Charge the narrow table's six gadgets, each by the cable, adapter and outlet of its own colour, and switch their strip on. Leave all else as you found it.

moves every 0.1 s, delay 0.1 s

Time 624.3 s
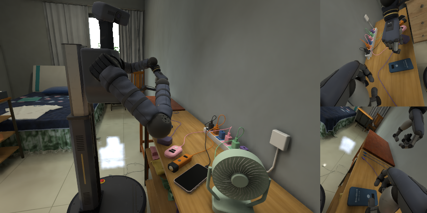C516 R499576498497599511501489599017t517523607i517566608m507544574r490540566l478539559e501559391 L502550546498600502429497570006t517469605i518440606m506456573r490460565l479461559e434518617

R492504548498496502500i501497500 L479488547499506500500
R492507546498497501500t500503500i500499500 L478490547499506500500
R493508545499497501500t500500498i501492497m500500499r500500499l501500499 L478491547499506499500t500501500
R493511544499498501500t500499500i499500500m500500501r501500500l501500500 L478492547499505499500e459483488
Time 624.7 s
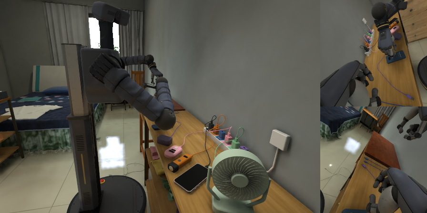C516 R495578520493600506495493600007t517531606i518561608m507544574r490540566l478539559e507561420 L491545568499600500435499576010t517471607i517435608m506456574r490460566l479461560e404501615

R493512542499498501500t501504498i501495498m499500500r500500499 L479492545500505500500e468489489
R493513541499498501500t500502500i499503501m500500501r500500501 L482493539500505500500e478492491
R493514541 L486495530500504500500e484494493
R493514541500498501500t500499501e499492536 L492497516e493499497
